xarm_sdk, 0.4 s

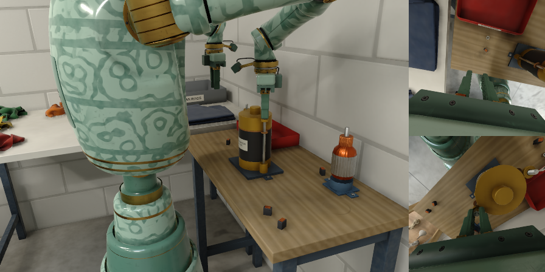R 373 -66 980, 0 -1 -100, 47 88 -1, 12. L 343 257 1013, -1 0 -100, -3 -100 0, 23. Base. Camera -77 -857 1243, 29 89 -34, 94 -33 -4
right.set_servo_cartesian([373.3, -66.4, 980.4, -179.6, 0.2, 151.9])
right.set_gripper_position(94)
left.set_servo_cartesian([343.1, 256.5, 1012.8, -180.0, 0.5, -1.7])
left.set_gripper_position(179)
base.move(0.0, 0.0, 0.0)

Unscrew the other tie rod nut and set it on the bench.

right.set_servo_cartesian([374.6, -66.7, 980.1, -179.3, -0.1, 207.0])
right.set_gripper_position(1)
left.set_servo_cartesian([343.3, 256.5, 1012.9, -180.0, 0.5, -1.7])
base.move(0.1, 0.0, 0.0)
